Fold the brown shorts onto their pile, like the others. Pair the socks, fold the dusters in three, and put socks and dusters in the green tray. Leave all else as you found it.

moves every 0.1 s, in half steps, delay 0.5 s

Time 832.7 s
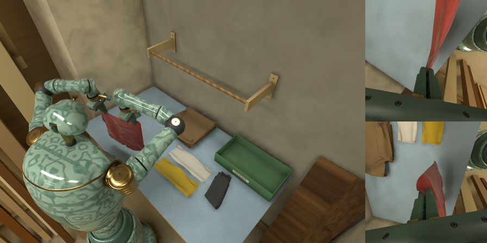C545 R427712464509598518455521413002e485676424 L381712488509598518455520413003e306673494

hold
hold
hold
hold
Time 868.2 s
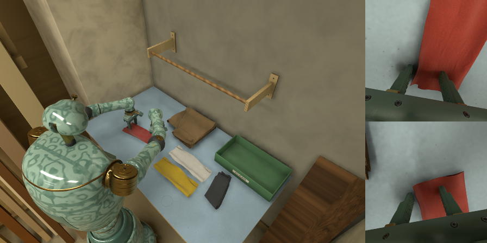C545 R447788503498600496448496414051e458721434 L401788533498600497448496415050e345717493

R497504492 L495504491
R497504492498500501494 L495504494497500502495
R497504492 L495504494
R498504494498500501495 L495504494498500501495
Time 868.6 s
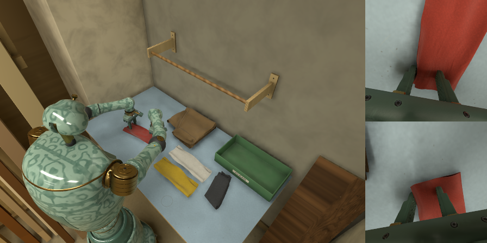C545 R447788502498600496448495415040e459721434 L401788532497600496448495415040e345717493

R497504492498500501500 L494504492498500501500
R497504492497500502494 L493504495497500502494
R497504492 L493504495497500502500
R498504494497500502494 L495504494497500502495
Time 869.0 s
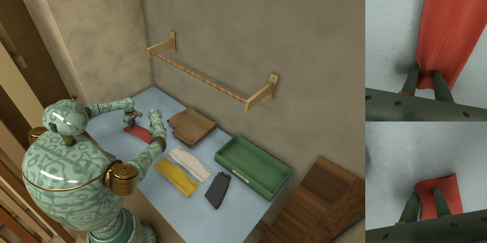C545 R446788501497600494448494415029e460722433 L400788530496600495448494415029e344717493

R497504492497500502500 L494504492495500504500
R498506494495500504500 L493504495495500504500
hold
L496504498498500501500
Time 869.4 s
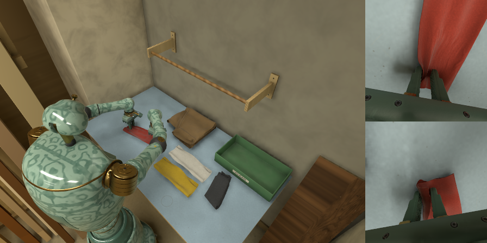C545 R445788500496600493449492415019e460722433 L400788529496600493448492415018e344718493

R501504494
hold
hold
R499504496499502498493 L493504495498500501493
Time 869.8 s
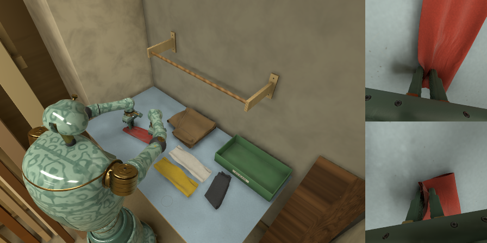C545 R445788499493599490449488415013e460722433 L399788529494599491449489415014e344717493

R498504494499502498493 L492504493498500501493
L493504495
hold
hold
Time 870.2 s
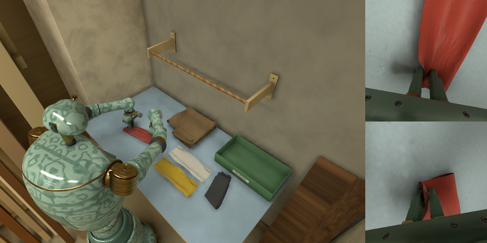C545 R445788499493599490449488415013e460722433 L399788529494599490449489415014e344718493

hold
hold
R499494496503500498500 L498492497503502500500
R498480494505502496500e531496488 L497478492506504498500
R495464491508504497500 L495462491509504495500
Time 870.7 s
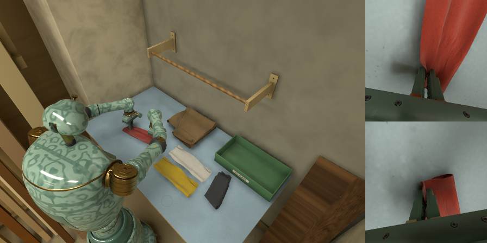C545 R444788498494599490448488415005e460722433 L399788528494599490449488415007e343718493

R490452487509506495500 L492452486509504493500
R487450480508504494500 L489450480508502494500
R485450478508500494500 L488452479506500495500
R489450483509500495500 L489452483506500495500
R494450489509500495500 L493450491508500494500
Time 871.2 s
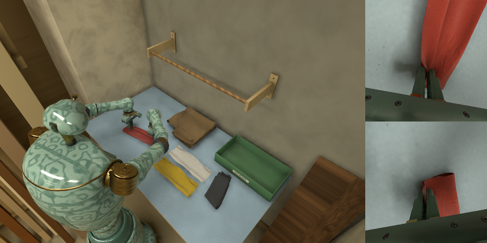C545 R444784497496600494447492416004e466722431 L398784527496600494447493416006e338716495

R496458495506500495500 L496456495508500494500
R500468500505500496500 L499468498505500496500e488478504
R500484500 L500484500
hold
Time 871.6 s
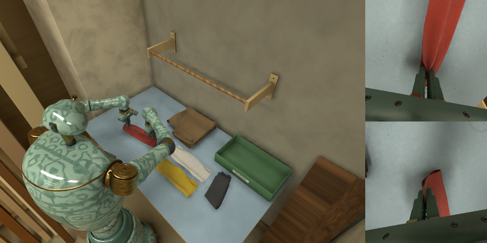C545 R441775494500600500446500416004e472720428 L396775523499600499446499416006e330713496

hold
hold
hold
hold
